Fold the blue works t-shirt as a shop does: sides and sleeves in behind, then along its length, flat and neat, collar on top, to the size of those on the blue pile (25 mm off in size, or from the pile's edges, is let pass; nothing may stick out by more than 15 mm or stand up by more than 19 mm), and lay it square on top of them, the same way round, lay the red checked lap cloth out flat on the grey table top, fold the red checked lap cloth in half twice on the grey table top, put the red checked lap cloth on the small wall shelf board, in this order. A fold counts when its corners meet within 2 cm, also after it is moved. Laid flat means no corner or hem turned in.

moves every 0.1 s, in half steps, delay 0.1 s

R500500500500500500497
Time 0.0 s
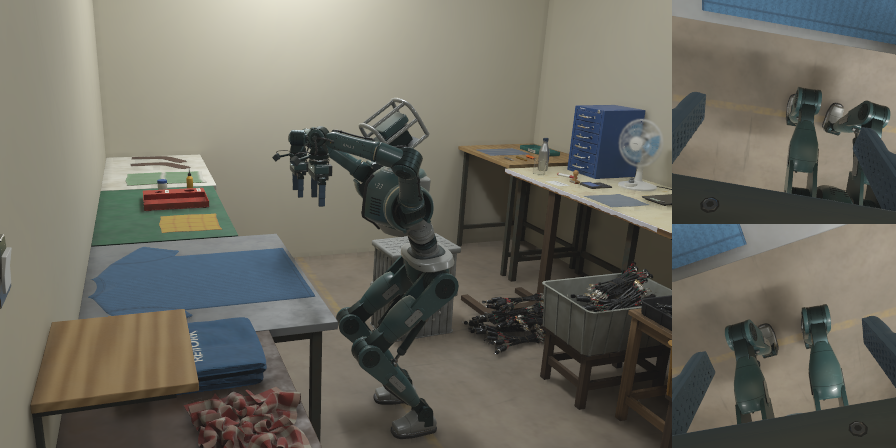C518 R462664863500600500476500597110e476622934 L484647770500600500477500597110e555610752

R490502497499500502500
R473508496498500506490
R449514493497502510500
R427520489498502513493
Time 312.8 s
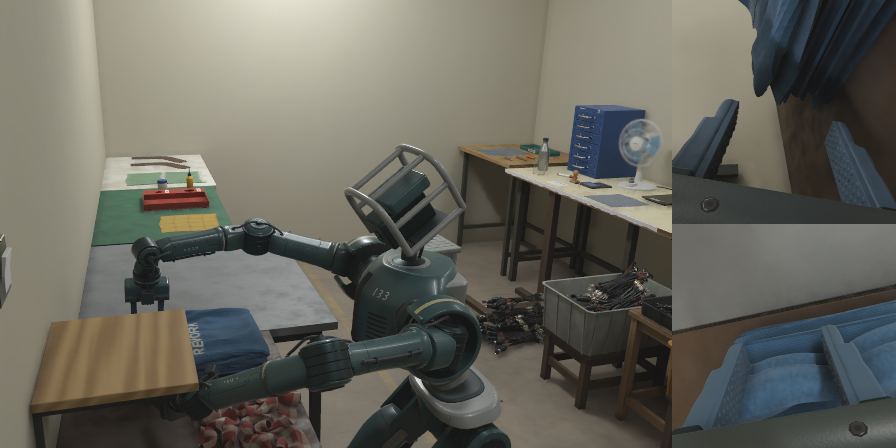C518 R375700641491598517595503531054e445646668 L397698562435527572517596480065e495650500

hold
hold
R500500500500500500503
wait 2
R500500500500500500497
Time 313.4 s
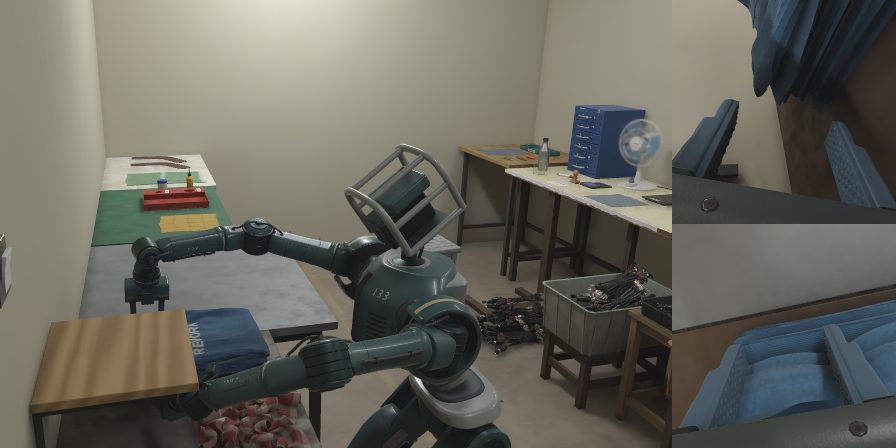C518 R375700641491598517595503531057e445646668 L397698562435527572517596480065e495650500

hold
hold
R498500506502500501503
R496500512
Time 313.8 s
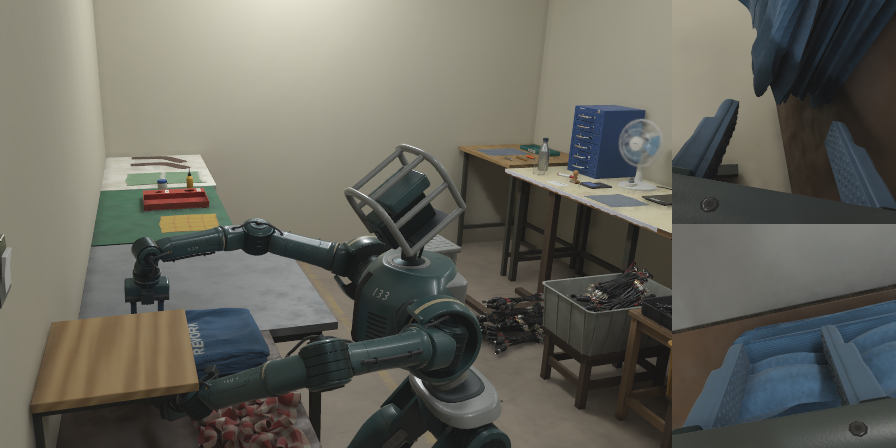C518 R375700641491598517595503531055e445646668 L397698562435527572517596480065e495650500

R494500523501500498497
R492498529
R491492526497500498500
R492484521490500497500
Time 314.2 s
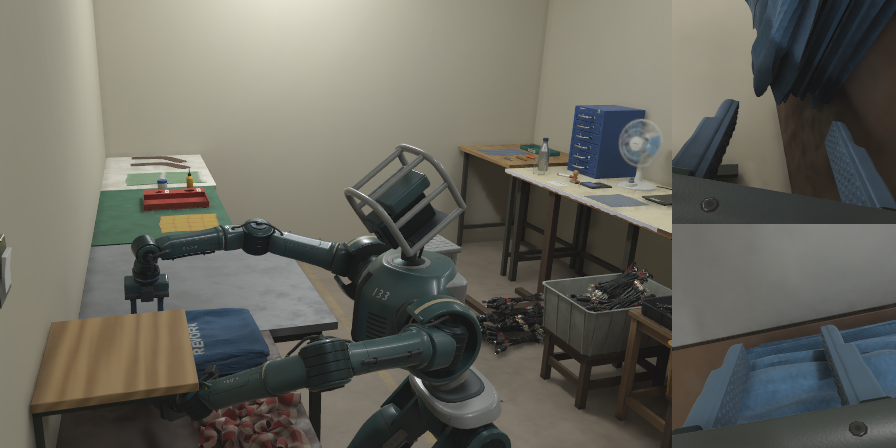C518 R373699646492598518595502531054e445647669 L397698562436527572517596480065e495650500

R494480518486500495500
R496478517487500494500
R498476506487500494500
R501472498489500495503
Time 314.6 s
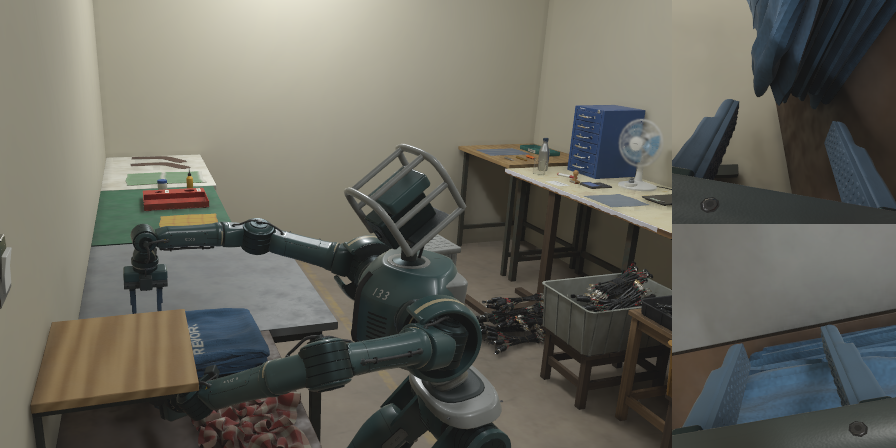C518 R372694650496600507595501531054e445646669 L397698562435527572517596480065e495650500

R505470496490500493500
R505472493490500493500
R507484483491500496500
R507496476492500497500
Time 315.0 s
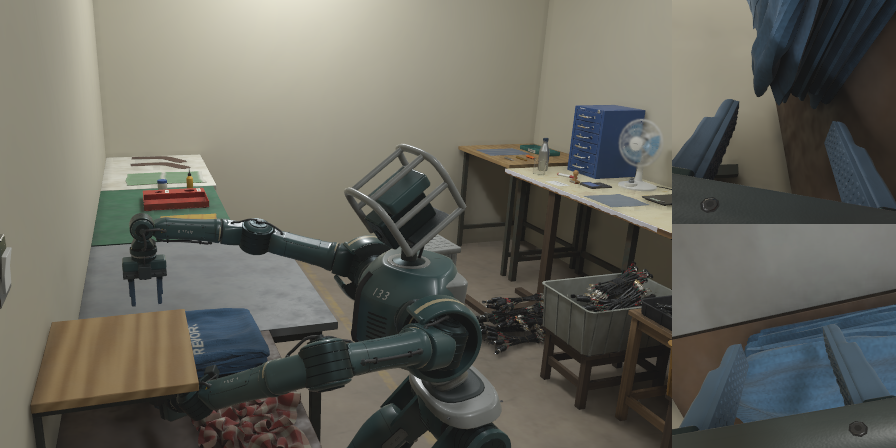C518 R373689648500600500595500531057e445645666 L397698562435527572517596480065e495650500

R506502477494500498500
R506504482494500498500
hold
R501502498
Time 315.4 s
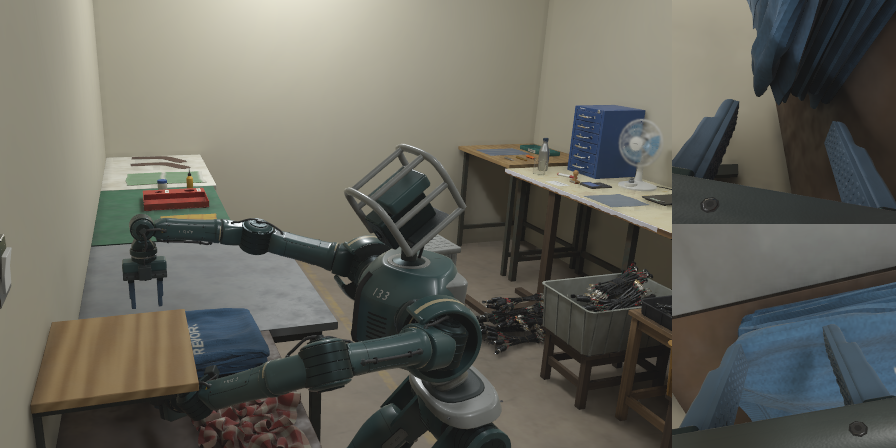C518 R374689644502600495595500531057e445645666 L397698562436527572517596480065e495650500

hold
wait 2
R500502500
R500504500
R500508500
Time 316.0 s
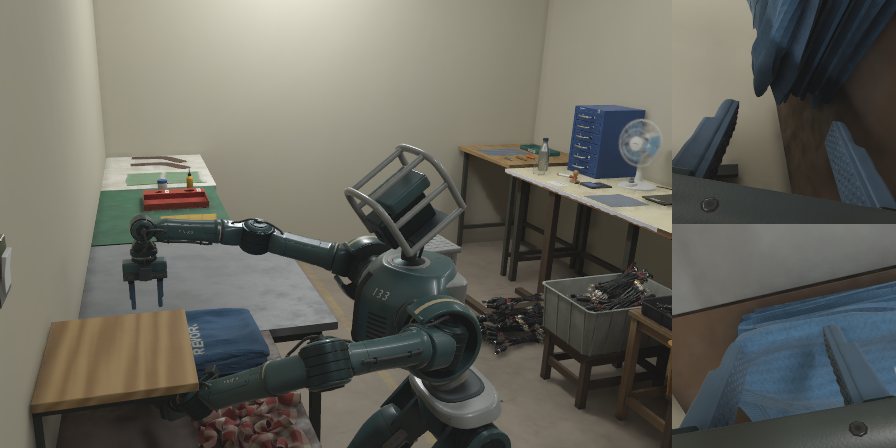C518 R374689644502600495595500531057e445645666 L397698562435527572517596480065e495650500

R500510500
R500512500
R500512500
R501512498
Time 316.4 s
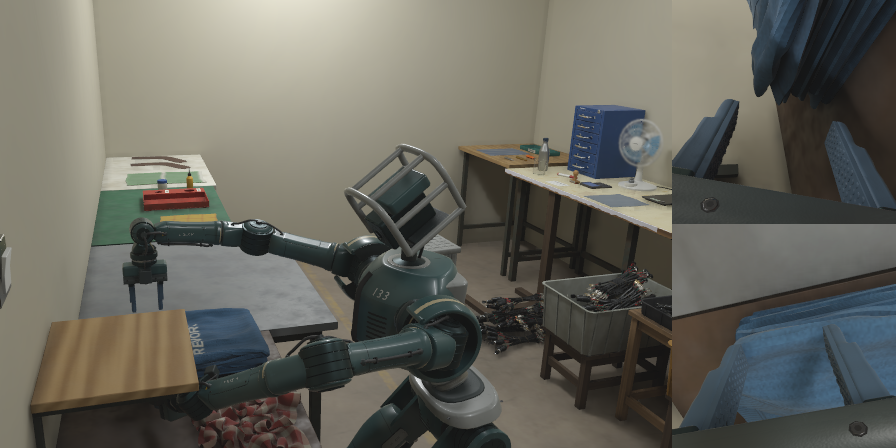C518 R374692644502600496595500531057e445647667 L397698562435527572517596480065e495650500

R500510497
R498510499
R500512500
R501512498
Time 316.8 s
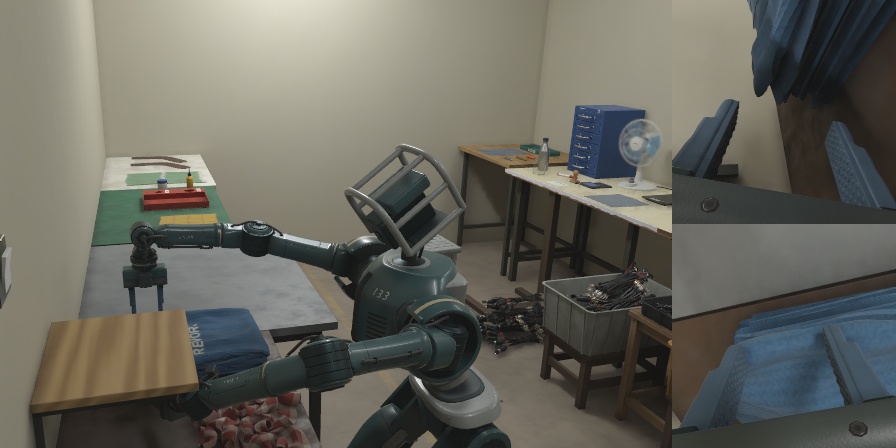C518 R374694644502600496595500531057e444647668 L397698562435527572517596480065e495650500

R501512498
R500512500500500500497
R500512500500500500496
R500510500500500500509
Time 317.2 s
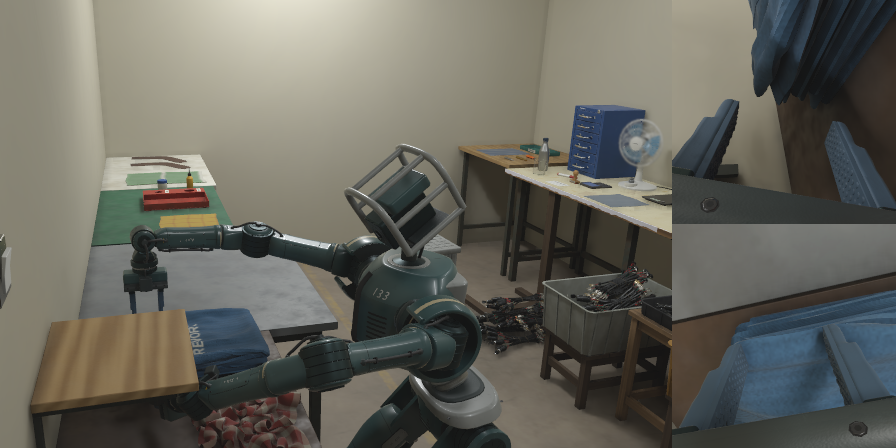C518 R374697643502600496595500531053e444649669 L397698562435527572517596480065e495650500

R500510500
R500512500
R501512498
R501512498
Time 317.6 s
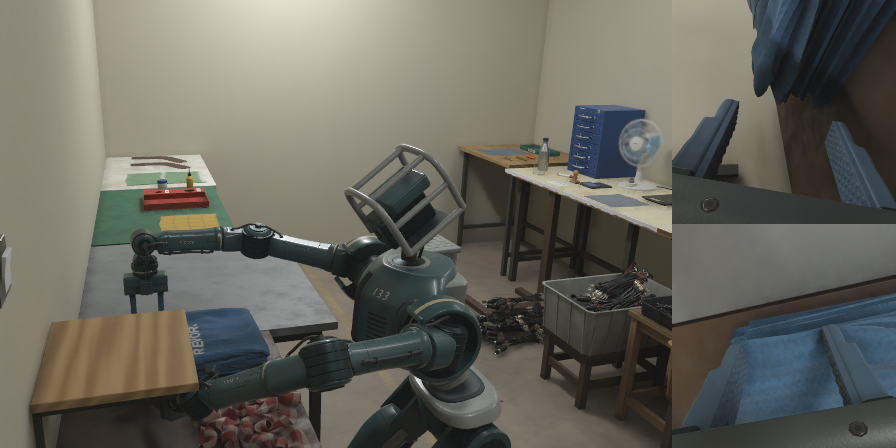C518 R374699643502600496595500531056e444650669 L397698562435527572517596480065e495650500

R500510500
R500498500
hold
R500498500
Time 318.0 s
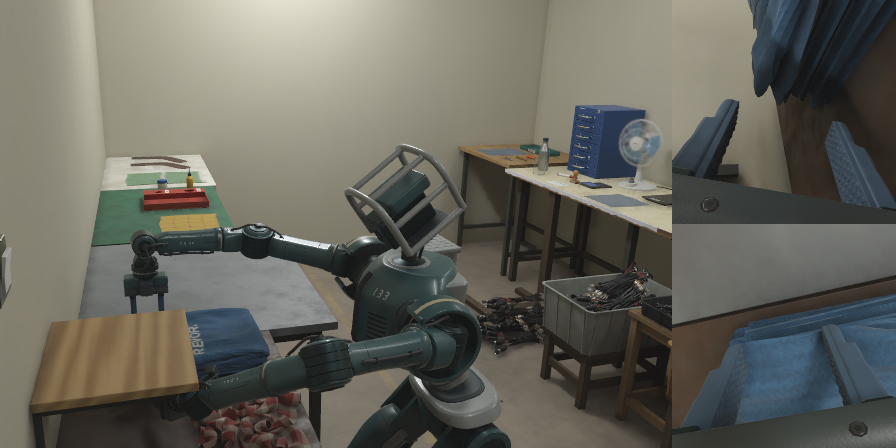C518 R375699643502600496595500531056e444650670 L397698562435527572517596480065e495650500

hold
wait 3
R500502497499500502500
R502502494
R502502494
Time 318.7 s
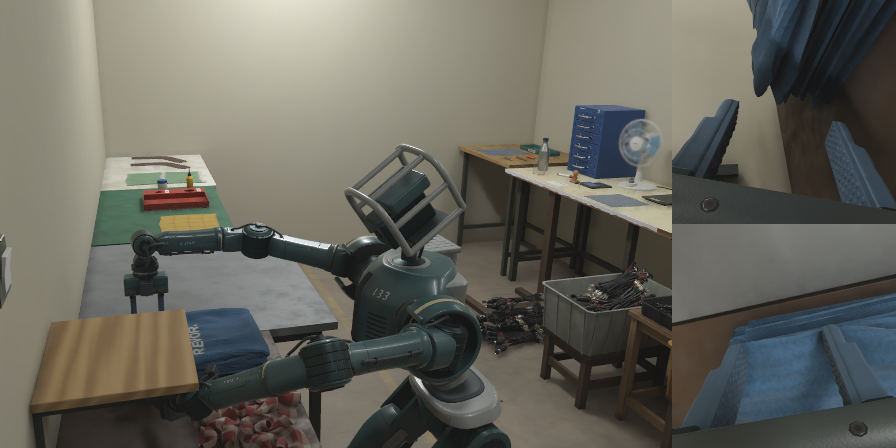C518 R375700643501600495595500531056e444650670 L397698562435527572517596480065e495650500

R500500493
R501500491
R503500492
R503500492
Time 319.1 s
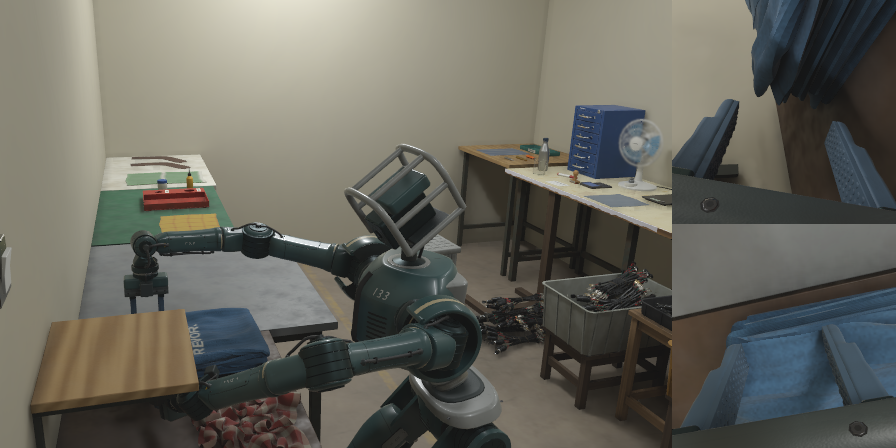C518 R375699641501600495595500531056e444650670 L397698562435527572517596480065e495650500

R503502492
R501502491
R502500494
R501500496
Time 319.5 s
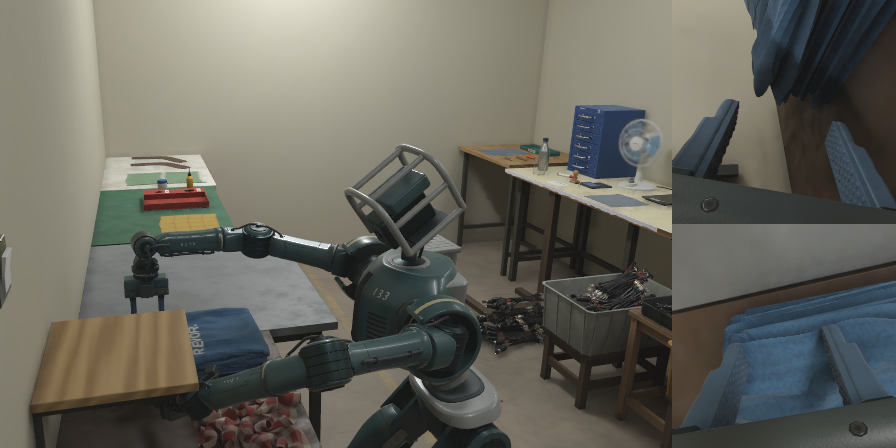C518 R375699640501600495595501531056e444650670 L397698562435527572517596480065e495650500

hold
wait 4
R500502497
hold
hold
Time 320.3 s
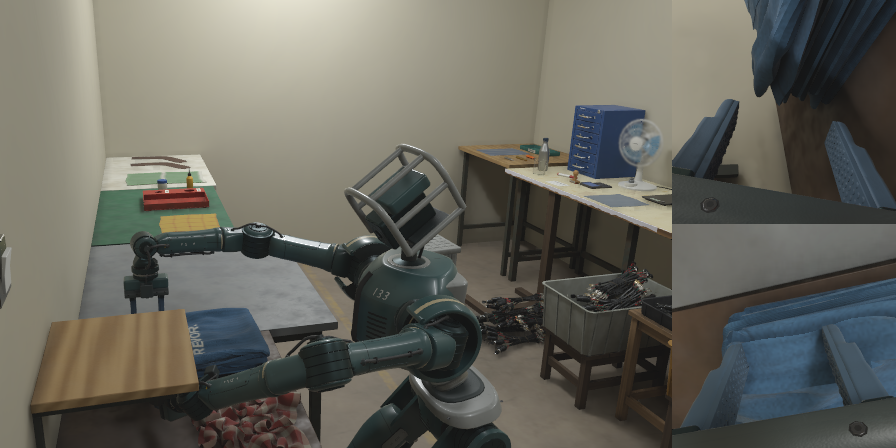C518 R376699639501600495595500531056e444650670 L397698562435527572517596480065e495650500

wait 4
R500502500
hold
R502504501
hold
hold
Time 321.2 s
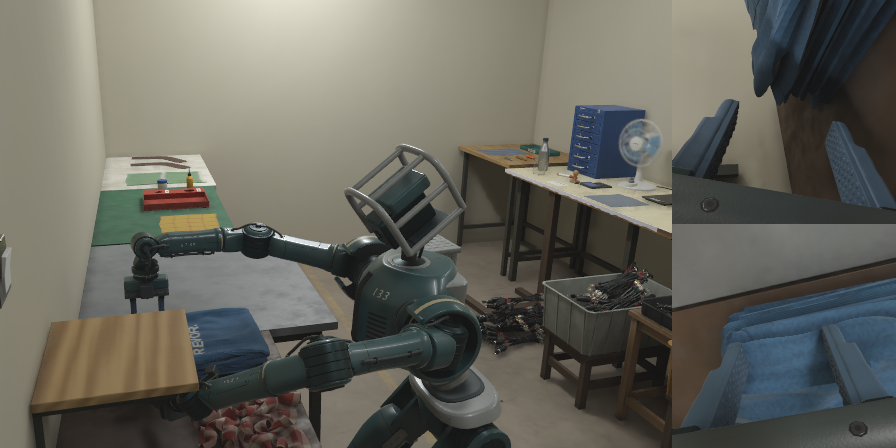C518 R376700639501600495595501531056e444650670 L397698562435527572517596480065e495650500

R501502498501498498500
hold
R500502500
hold
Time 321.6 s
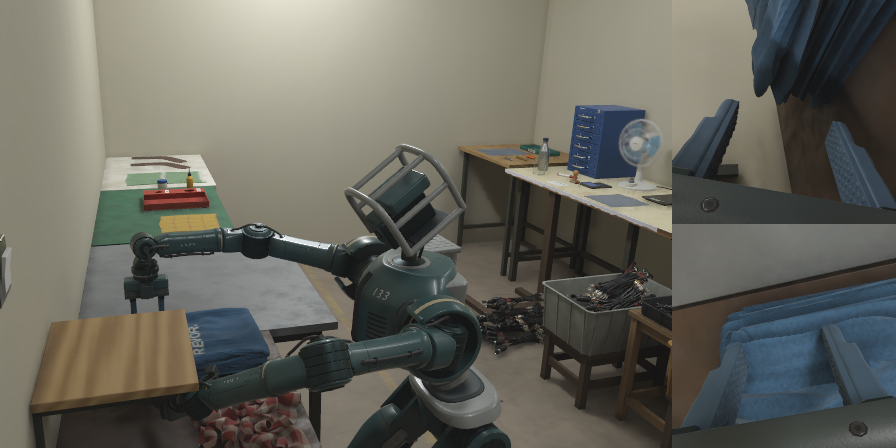C518 R376700639502600496595500532056e444650669 L397698562435527572517596480065e495650500

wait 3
R500496500
R500490500
R497482500498502499500
R499474502
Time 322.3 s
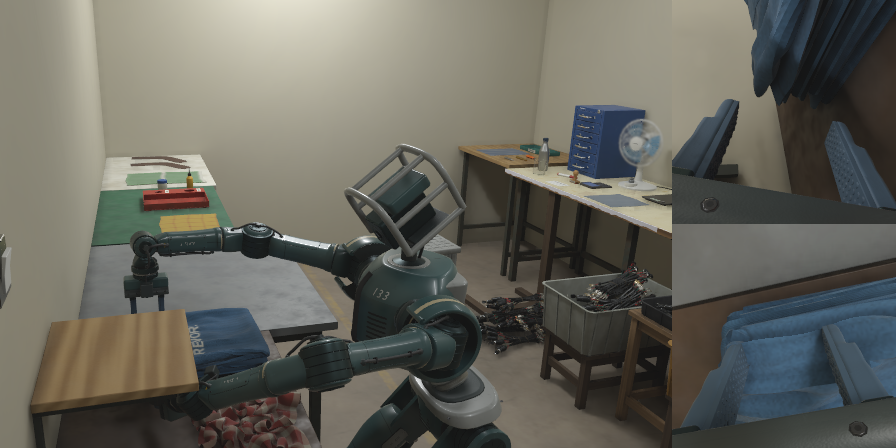C518 R376698639502600495595500531056e444649668 L397698562435527572517596480065e495650500

R502472504
R504472505
R505474506
R507474507
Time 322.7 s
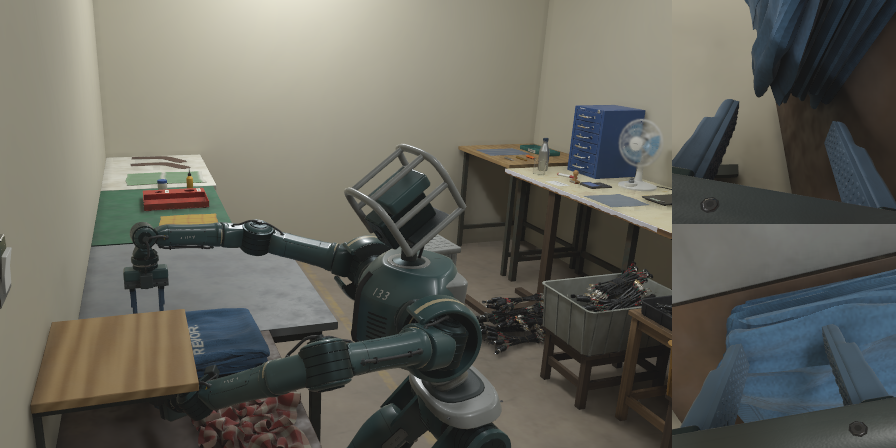C518 R376692640502600495595500531056e445647668 L397698562436527572517596480065e495650500

R507480507
R507488505
R503494502
hold
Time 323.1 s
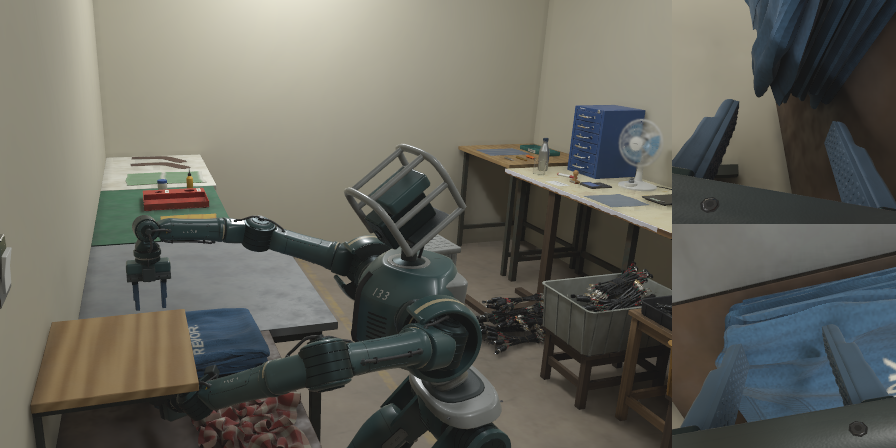C518 R378689641502600495595500531056e445645671 L397698562436527572517596480065e495650500

hold
hold
R512500501
R524502505
R539502508499500502500
